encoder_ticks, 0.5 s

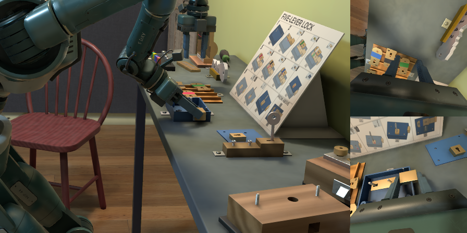R joints 119 6 -133 127 -138 73 137, 451 -42 28, 79 1 -61, 2 -100 0, 44. L joints 120 49 -123 83 -69 84 -54, 517 327 101, 0 0 -100, 99 15 0, 45. Torso joints 310. Base. Camera 153 -1429 438, 17 94 -29, 99 -16 5
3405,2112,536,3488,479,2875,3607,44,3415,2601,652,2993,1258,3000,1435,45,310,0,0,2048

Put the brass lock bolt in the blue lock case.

3397,2110,533,3486,469,2879,3612,34,3414,2601,652,2993,1258,3000,1435,45,310,0,0,2048
